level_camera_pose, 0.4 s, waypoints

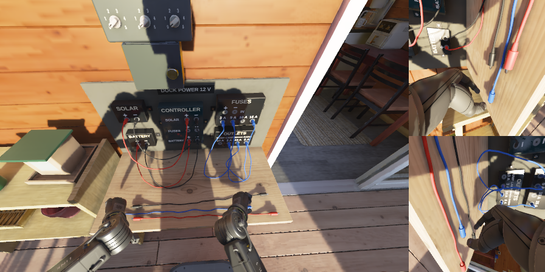R 172 615 220, 69 72 9, -14 0 99, 13, tips 13 22 104, 13 57 105, 6 36 62, -8 33 56, -17 32 50. L -352 615 196, -69 72 3, -4 0 -100, 12, tips 12 -23 104, 13 -57 105, 5 -37 62, -8 -33 56, -18 -33 50. Base. Camera 654, 0 71 70, 100 0 0
R543654305569572509486500599013t500500500i500500500m500500500r500500500l500500500 L412654299431572503496500400012t500500500i500500500m500500500r500500500l500500500 B500500500

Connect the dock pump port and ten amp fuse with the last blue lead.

R543661306569572509486500599001t501510498i501491498r499500499l500501499 L412661299431572502497500400012r500500499
